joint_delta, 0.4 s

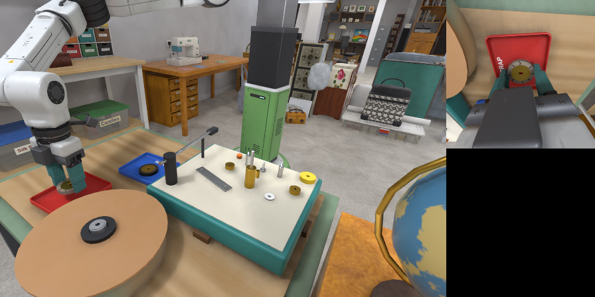R joints 30 82 -120 67 -86 59 -163, 871 42 851, 0 0 -100, 37 -93 0, 54. Torso joints 507. Base. Camera 981 618 1208, -67 -57 -47, -66 75 4

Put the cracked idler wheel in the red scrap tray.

R492472495468497486487514 B500500500
